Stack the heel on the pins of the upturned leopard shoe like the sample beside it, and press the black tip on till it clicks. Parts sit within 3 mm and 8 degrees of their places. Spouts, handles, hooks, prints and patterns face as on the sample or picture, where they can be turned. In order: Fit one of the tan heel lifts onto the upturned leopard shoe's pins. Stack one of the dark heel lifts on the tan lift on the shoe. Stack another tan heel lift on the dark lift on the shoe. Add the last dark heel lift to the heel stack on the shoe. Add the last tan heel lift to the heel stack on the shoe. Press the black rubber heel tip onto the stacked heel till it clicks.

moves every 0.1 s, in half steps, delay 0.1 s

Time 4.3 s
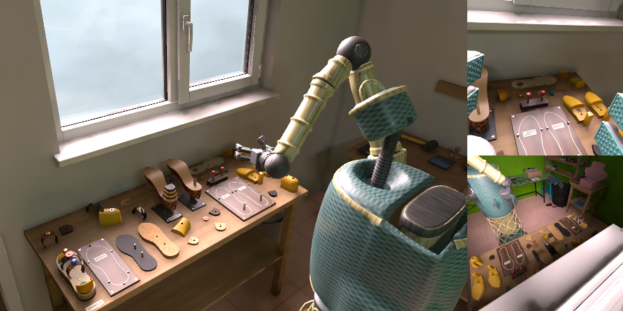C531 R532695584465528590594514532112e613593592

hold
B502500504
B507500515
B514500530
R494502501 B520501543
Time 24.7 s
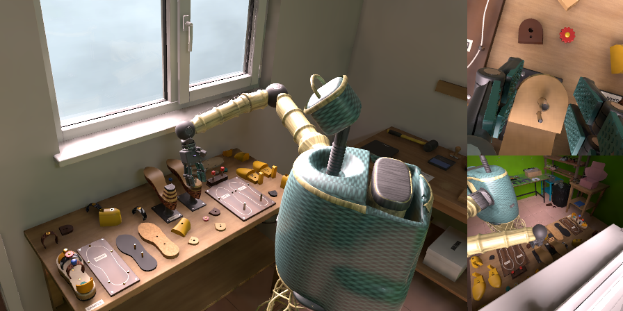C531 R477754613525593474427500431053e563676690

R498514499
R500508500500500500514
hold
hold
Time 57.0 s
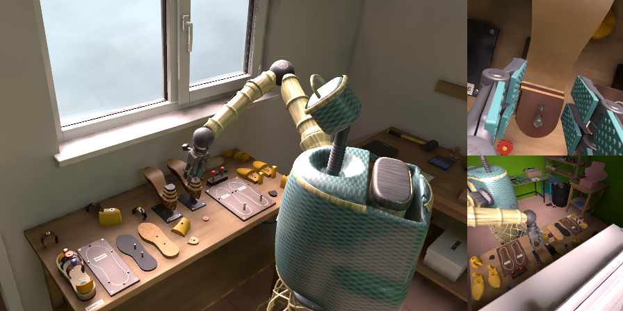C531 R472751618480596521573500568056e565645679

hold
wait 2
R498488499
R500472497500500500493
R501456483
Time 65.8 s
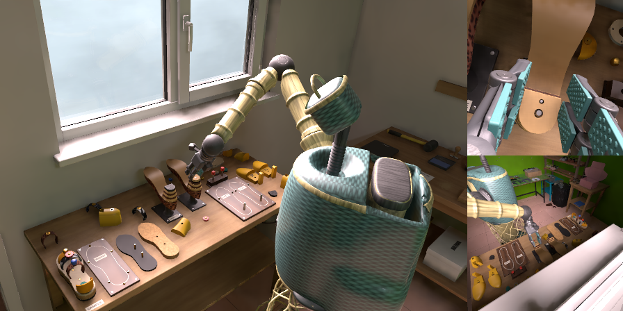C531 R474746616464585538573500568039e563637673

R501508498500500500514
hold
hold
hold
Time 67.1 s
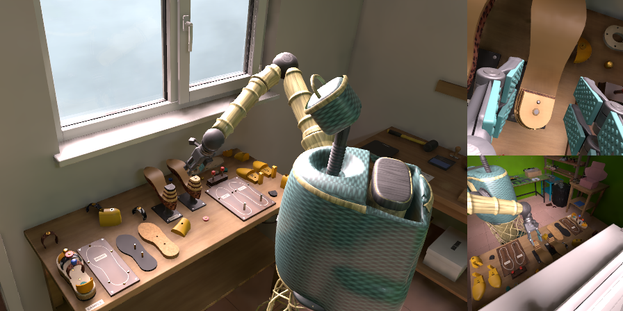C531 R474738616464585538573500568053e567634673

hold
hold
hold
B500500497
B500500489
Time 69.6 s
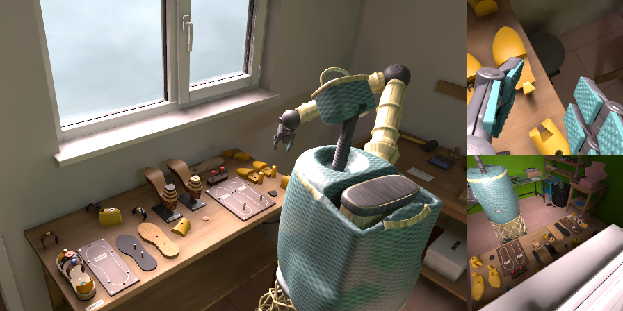C531 R577736678498585553600500503053e685633658

hold
hold
hold
R496502486
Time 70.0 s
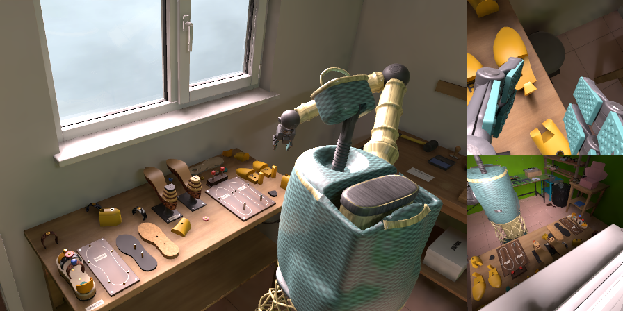C531 R576736678498585553600500503053e684633658

R491504470498498499500
R485510446494492498500
R481522425488486498500
R480540414481478498500
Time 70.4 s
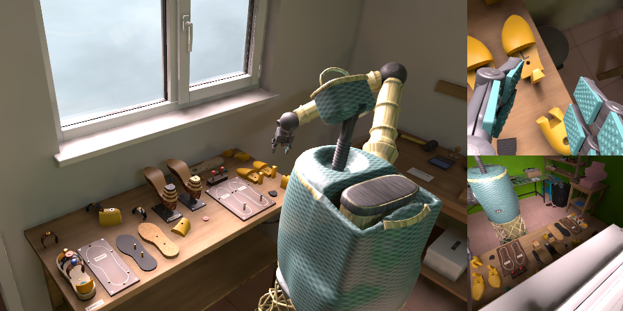C531 R574738670497587550600499507053e681632658

R478556413475470495500
R479576424475466495500
R484592441478468495500
R492598460484476497500e472558541
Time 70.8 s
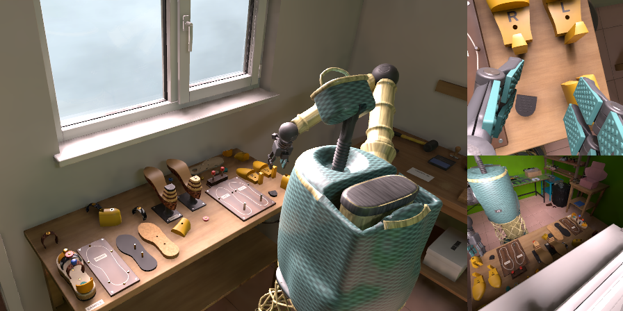C531 R569754651491594533595499531053e673638665

R496590476488484498500
R499566489
R498540496
R500518497
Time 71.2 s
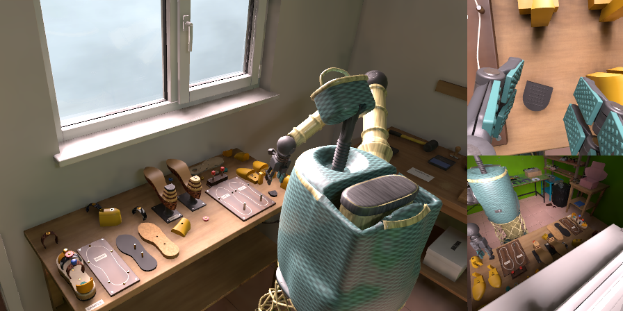C531 R569768648490596527593499537053e668646670

hold
R500500500
hold
R498502499
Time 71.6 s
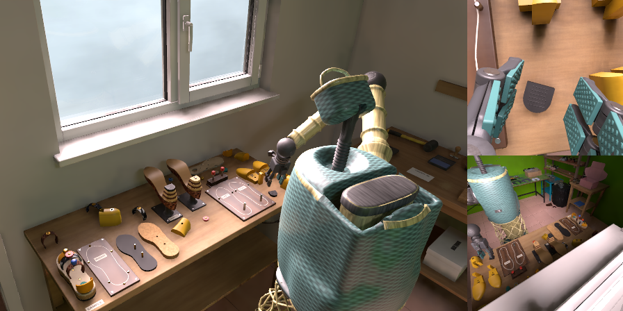C531 R569770648489596527593500537053e667647671

R498516499
R501532498
R500550500
R498558499
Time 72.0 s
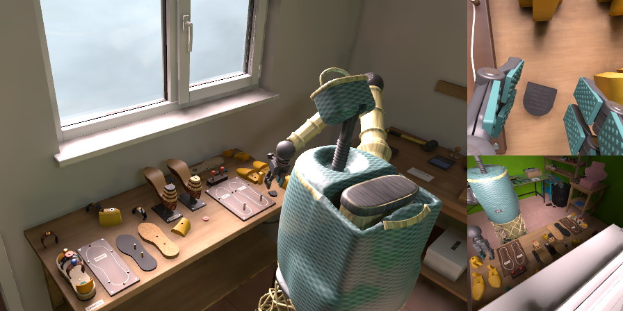C531 R569775648490596527593500537053e665649672

R498546499
R500526497
R501510498
hold
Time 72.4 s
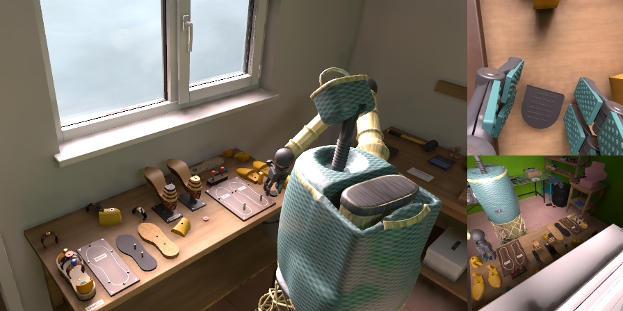C531 R569783648490596527593500537053e661656676

hold
R498500499500500500460
R498500499500500500460
R500500500500500500460
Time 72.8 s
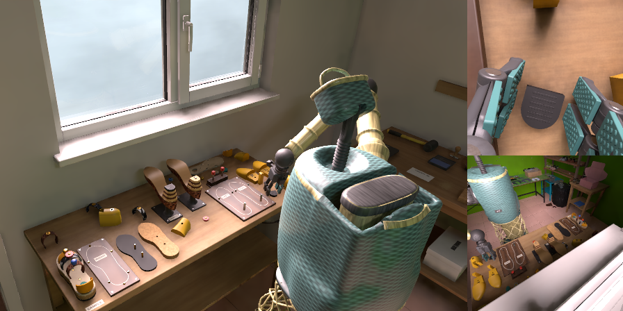C531 R569783648490596527593500537044e661656676

R500498500500500500462
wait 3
R500500500
hold
hold
R498486499
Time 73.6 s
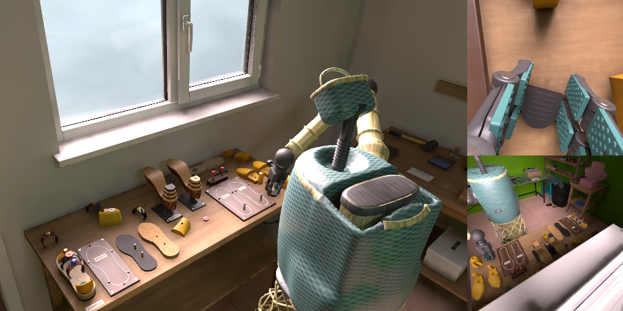C531 R569783648489596527593500537036e661656676

R498466499
R498434499
R494408498500498500500
R479390491500496500500e529436464
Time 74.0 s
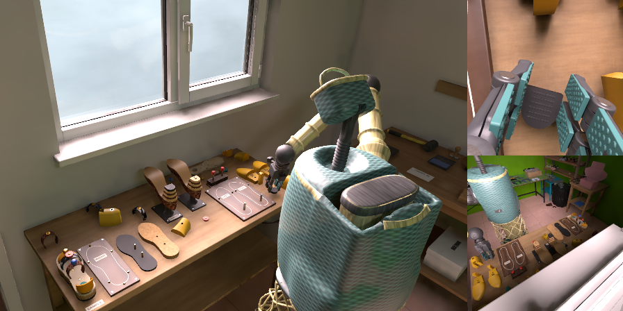C531 R569773648489596527593500537036e666647671

R460388483500494500500
R438400475500492500500
R416416467499490502500
R401434460497486500500
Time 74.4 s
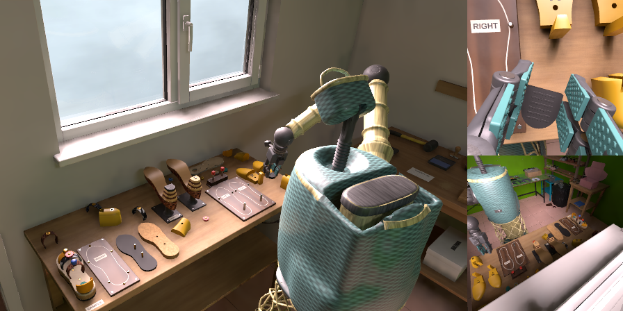C531 R561753644488596527591500541036e665637665

R395450458497484500500
R389466456499482502500e398480492
R384476455500482503500e394490494
R383486454500484503500e388498492
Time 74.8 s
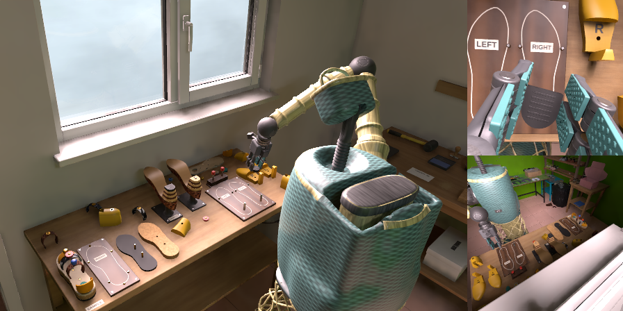C531 R539741635485596524586500551036e645628662

R383492454500484500500
R383498454500482500500
R383500454500484503500
R383500454500486503500
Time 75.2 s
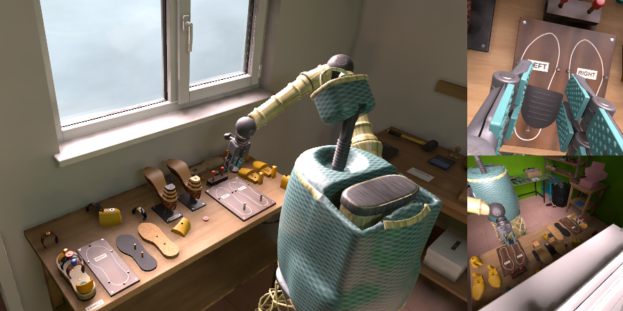C531 R514739625483596522579500561036e620628659

R384502455502488501500
R390504457502492501500
R402508462
R429506473500498503500
